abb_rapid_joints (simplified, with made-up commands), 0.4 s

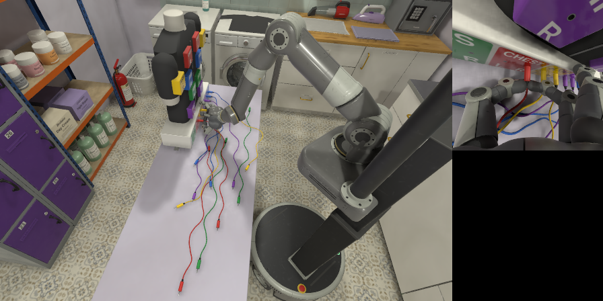R joints -20 54 4 111 28 -41 44, 702 230 41, 74 15 -66, 61 -58 55, 0, tips 0 -13 157, 30 96 176, 0 9 159, -30 95 176. Torso joints 859. Base. Camera -99 689 887, 51 -39 -76, -58 -81 3
MoveAbsJ [-19.7,53.9,3.9,111.1,28.2,-40.7,43.8], v10, fine, tool0;
g_MoveTo 0.0;
Set_thumb [0.0,-13.5,157.0];
Set_index [30.3,95.8,175.7];
Set_middle [0.0,8.6,159.5];
Set_ring [-30.3,95.2,176.1];
Set_torso [859.5];
Set_base [0.0,0.0,0.0];

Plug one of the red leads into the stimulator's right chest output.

MoveAbsJ [-19.6,53.7,4.0,111.3,28.0,-40.7,43.8], v10, fine, tool0;
Set_thumb [0.0,-10.5,154.1];
Set_index [30.3,112.5,166.3];
Set_middle [0.0,3.6,154.0];
Set_ring [-30.3,110.5,167.7];
Set_base [-0.3,0.0,-0.1];
